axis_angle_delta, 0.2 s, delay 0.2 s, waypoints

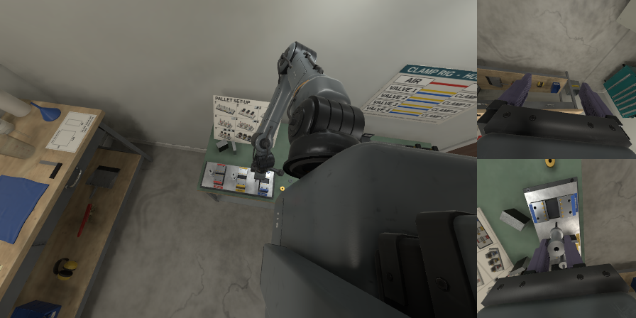R 106 -296 190, 0 0 -100, -1 100 0, 31. L 337 423 304, 36 22 -91, -14 97 18, 94. Base. Head -80 69. Camera 170 -55 997, 6 -36 -93, -98 -17 0

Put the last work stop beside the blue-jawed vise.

right position: 0.0 0.0 -0.8; rotation: -0.23 0.22 -0.95 0.4; gripper: 0.0
left position: 0.0 0.0 0.0; rotation: -0.74 0.63 -0.24 0.6
base: 0.0 0.0 0.0
head: 0.4 0.0
